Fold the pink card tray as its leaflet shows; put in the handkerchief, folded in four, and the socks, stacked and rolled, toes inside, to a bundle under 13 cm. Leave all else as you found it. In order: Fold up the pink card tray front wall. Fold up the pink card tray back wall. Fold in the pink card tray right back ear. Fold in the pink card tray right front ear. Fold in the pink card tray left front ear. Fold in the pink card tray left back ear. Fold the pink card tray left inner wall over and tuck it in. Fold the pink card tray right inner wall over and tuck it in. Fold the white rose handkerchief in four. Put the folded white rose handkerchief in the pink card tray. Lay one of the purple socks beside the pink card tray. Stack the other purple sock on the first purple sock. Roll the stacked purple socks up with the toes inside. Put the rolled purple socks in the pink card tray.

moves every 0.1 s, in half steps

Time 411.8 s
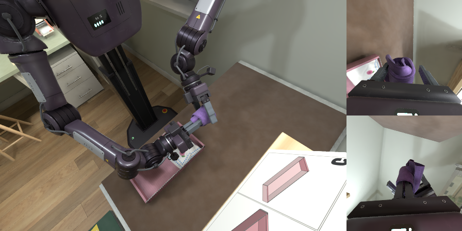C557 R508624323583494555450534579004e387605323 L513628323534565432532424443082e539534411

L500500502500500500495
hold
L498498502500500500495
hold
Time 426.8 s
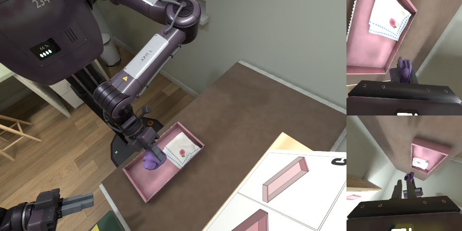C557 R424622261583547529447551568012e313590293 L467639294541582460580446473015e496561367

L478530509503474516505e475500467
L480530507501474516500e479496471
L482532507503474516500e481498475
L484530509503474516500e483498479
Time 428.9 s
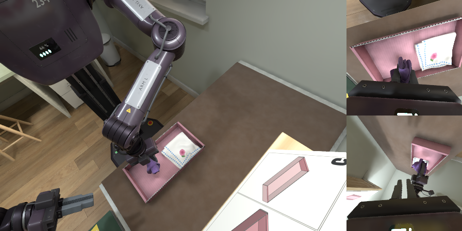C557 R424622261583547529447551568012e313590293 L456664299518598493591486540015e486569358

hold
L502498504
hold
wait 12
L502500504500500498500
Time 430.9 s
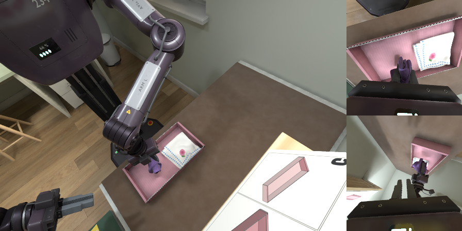C557 R424622261583547529447551568012e313590293 L457665300520598494591484539015e485569358

L504514508504500492500
L504514506502498490500
L504514504502498490500
L502516504504500492500
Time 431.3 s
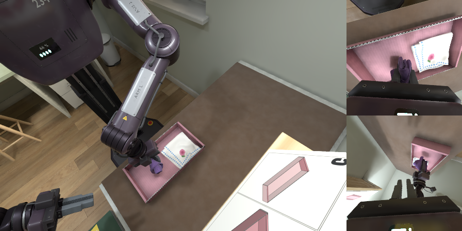C557 R424622261583547529447551568012e313590293 L458669300528596497589476539015e481571355

L498516504504500492500
L496514502502500490500
L496514502502500492500
L494512502502500496500
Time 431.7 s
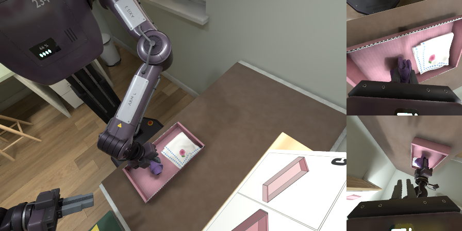C557 R424622261583547529447551568012e313590293 L458672300533594499587470538015e475573352

L490510500500500498500
L490510498
L486508496498500502500
L486506496
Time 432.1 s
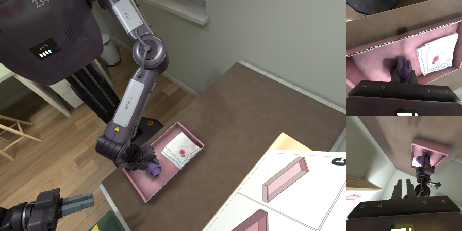C557 R424622261583547529447551568012e313590293 L455675299534594499587469538015e472574350

L484506497498500504500
L484504497496500506500
L488502496496498508500
L490500498498498508500
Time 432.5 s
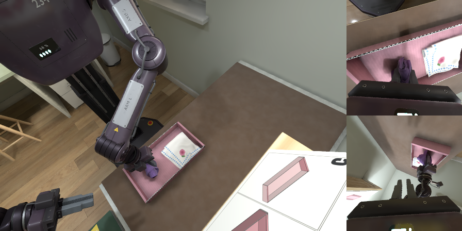C557 R424622261583547529447551568012e313590293 L452676298530595498588473538015e472575351

L492500500498500506500
hold
hold
L498498502500500500510
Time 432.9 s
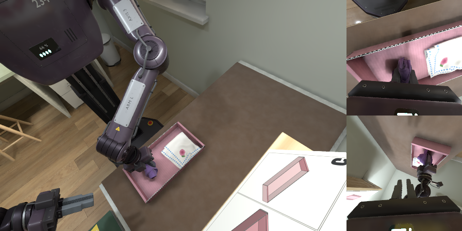C557 R424622261583547529447551568012e313590293 L451676297527596497589476539015e473575351

L498496502500500500511
L498496502
L498496500498498500519
L498496500
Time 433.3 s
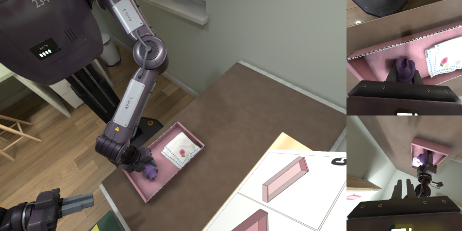C557 R424622261583547529447551568012e313590293 L451676297527596497589476539032e472575351

L496496502500500500510
L496496502
L496494500500500500512
L496494500
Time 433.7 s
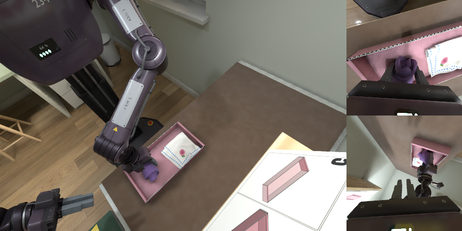C557 R424622261583547529447551568012e313590293 L450675297527596497589476539056e472575351

L496494502500500500512
L496494502
L496494500500500500506
L496496502
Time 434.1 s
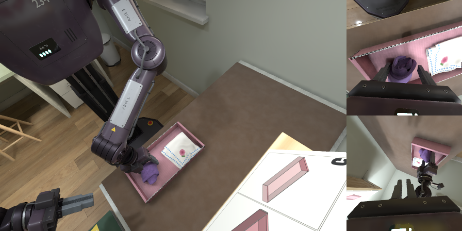C557 R424622261583547529447551568012e313590293 L449674296527596497589476539075e471574350

L496496502
hold
hold
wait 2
L500500502498500500508
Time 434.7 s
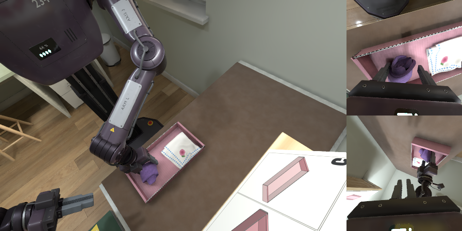C557 R424622261583547529447551568012e313590293 L448674296527596497589476539075e471574350

hold
L500498504
hold
hold
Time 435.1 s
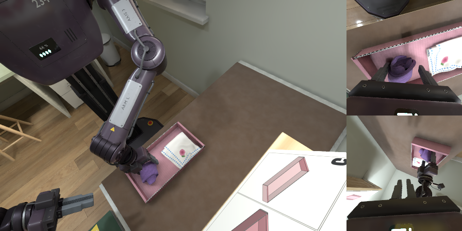C557 R424622261583547529447551568012e313590293 L448674296527596496589476539083e471574350

hold
hold
L498492502500500502500
L496486502498500506500
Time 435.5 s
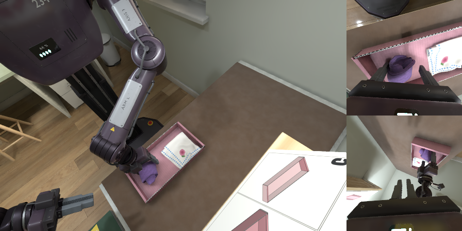C557 R424622261583547529447551568012e313590293 L448674296527596497589476539083e472574350

L496482504498500506500
L494478504498500506500
L492472504496500508500
L494468504496500508500
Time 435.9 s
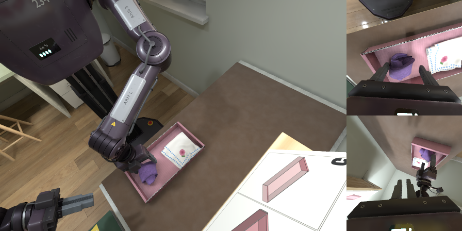C557 R424622261583547529447551568012e313590293 L447669296522597494590482540083e476572352

L496468504498500506500
L498468504498500506500e518474499
L500468504498500506500e522466499
L502468506498500506500e520472503
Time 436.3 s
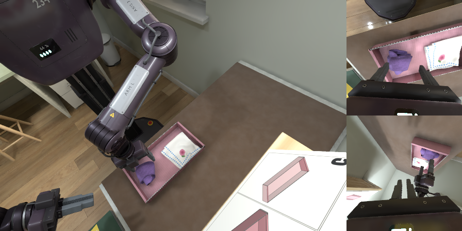C557 R424622261583547529447551568012e313590293 L446662297517598492591487540083e481567353

L502468508498500506500e522470505
L502470506496500508500e522468505
L504474506496500508500e520474507
L506476506498502506500e518486511
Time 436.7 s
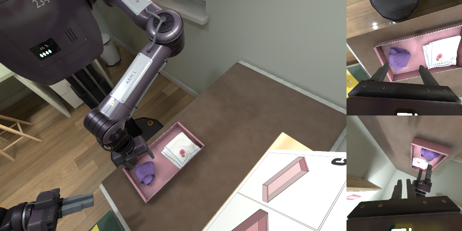C557 R424622261583547529447551568012e313590293 L447655297512599490591493540083e486561355

L504482506498500506500
L504486504498500504500
hold
hold
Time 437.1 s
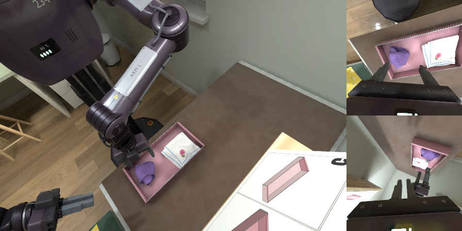C557 R424622261583547529447551568012e313590293 L447653298509599488592496540083e489560357

hold
hold
L502500502498506502503
L502500502498516502508
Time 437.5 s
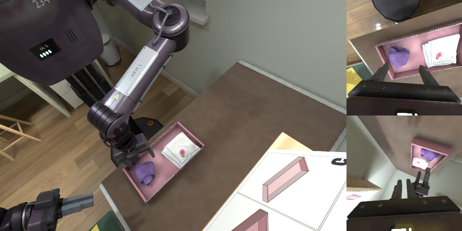C557 R424622261583547529447551568012e313590293 L448653298508599488593497536083e489560357

L504498500496522502500
L506500500494526502513
L508502500494528502500
L508502500494530502505
